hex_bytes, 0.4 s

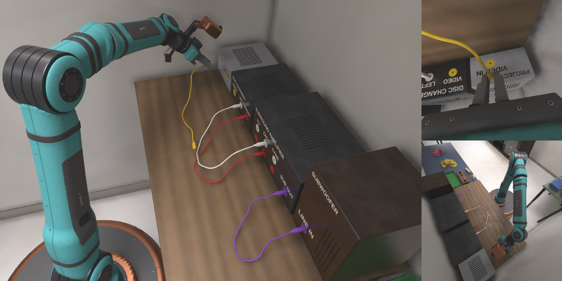R -13 681 1068, 66 72 21, -30 0 95, 11. Camera 1580, 0 72 69, 100 0 0

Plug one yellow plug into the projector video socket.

8087FB81B80B7F7809FFF
